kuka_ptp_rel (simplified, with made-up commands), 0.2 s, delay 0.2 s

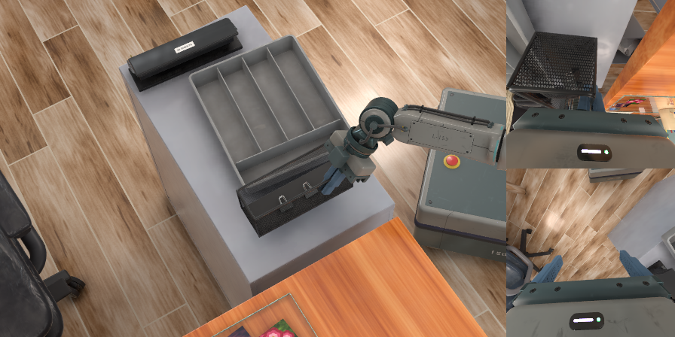R joints 25 0 90 0 -115 0, 600 -239 240, 0 0 -100, 0 100 0, 110. L joints -14 28 102 -6 -64 57, 449 501 112, 43 45 -78, -69 72 4, 3. Torso joints 875. Camera 235 1351 1723, 21 -46 -86, -96 -27 -8

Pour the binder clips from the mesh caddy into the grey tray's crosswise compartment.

R: PTP_REL {A1 -0.04, A2 0.00, A3 0.10, A4 0.01, A5 -0.04, A6 0.00}
L: PTP_REL {A1 3.49, A2 0.67, A3 1.55, A4 1.49, A5 -7.88, A6 -8.49}
L: GRIP(0.0)
